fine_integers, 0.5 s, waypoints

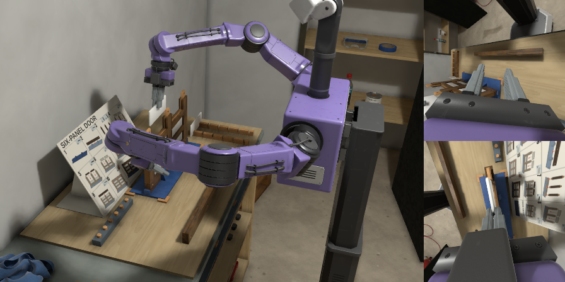R 600 -28 1187, 2 25 -97, 100 0 2, 5. L 459 240 1122, -40 -59 -70, 11 73 -68, 40. Base. Camera -21 1411 1924, 24 -84 -49, -96 -29 3
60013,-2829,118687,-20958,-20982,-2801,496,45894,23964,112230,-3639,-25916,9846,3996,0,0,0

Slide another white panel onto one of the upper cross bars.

60116,-2928,115336,-20902,-20911,-2844,28,45889,23977,112239,-3629,-25929,9850,3996,3,1,1
